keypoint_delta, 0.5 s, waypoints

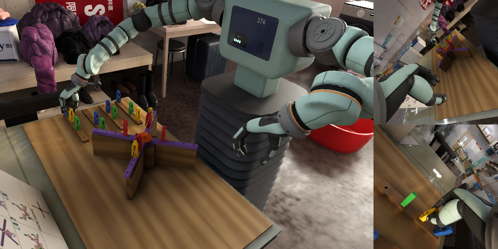R -411 622 965, 0 100 0, -79 0 -61, 5, tips 13 27 105, 13 52 105, 5 37 57. L 173 362 447, 0 100 1, 85 1 -53, 31, tips 12 -18 104, 18 -61 105, 4 -62 105. Base. Camera 703, 5 55 83, 100 -9 0

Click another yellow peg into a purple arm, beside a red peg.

R540430470494500499506500501t500507498i501493498m500500496 L501500501499500499499500498t500500500i500501500m500500500 B500500500
